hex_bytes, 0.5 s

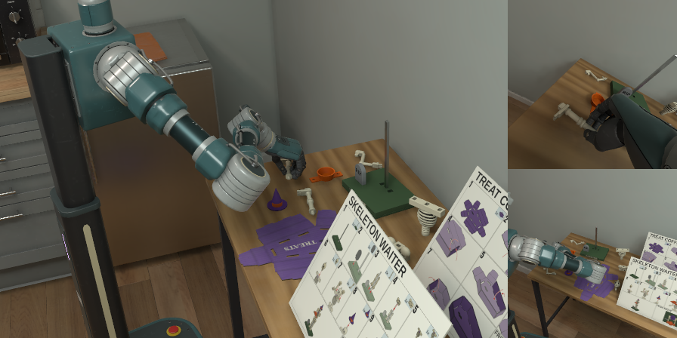R 9 1039 1710, 1 98 18, 98 -5 21, 6, tips 16 37 124, 20 59 125, 4 56 125, -12 56 122, -28 54 110. Base. Camera 1903, -4 51 86, 100 8 0

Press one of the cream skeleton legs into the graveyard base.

661A8E59C8243E966BFFF800800800800800800800800800800800800800800800800800800
